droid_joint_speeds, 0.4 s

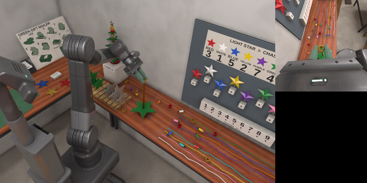R joints -16 23 96 -44 79 -59, 495 -81 285, 2 -71 -71, -100 -2 -1, 22. Torso joints 427. Base. Camera -365 -581 1112, 62 39 -68, 53 -85 0

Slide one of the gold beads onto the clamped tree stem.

[0.00, 0.07, 0.07, 0.00, -0.10, 0.08, 1.00, 0.000, 0.000, 0.000, 0.000]
